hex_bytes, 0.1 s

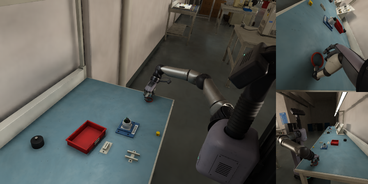R 144 705 1019, 0 100 0, -64 0 -77, 33, tips 13 8 92, 13 70 92, 5 37 62, -9 34 55. Base. Camera 1515, 5 54 84, 99 -10 0

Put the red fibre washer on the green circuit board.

7FF7FF824800800800986800800800800800800800800800800800800800800800
